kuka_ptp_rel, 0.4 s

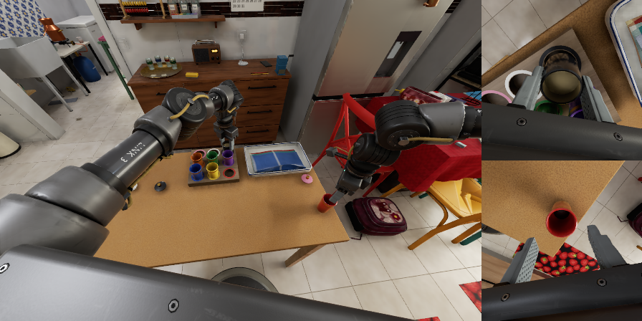R joints 110 38 -122 120 -66 4 -73, 457 -277 138, 0 0 -100, 87 -49 0, 66. L joints 89 -4 -130 28 -68 35 99, 688 167 76, 0 -1 -100, -50 -87 1, 48. Torso joints 740. Base. Camera 127 12 633, 64 10 -76, 15 -99 0

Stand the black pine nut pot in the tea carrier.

L: PTP_REL {A1 -1.91, A2 -1.07, A3 -2.87, A4 -2.52, A5 2.15, A6 2.12, A7 0.51}
L: GRIP(42.2)
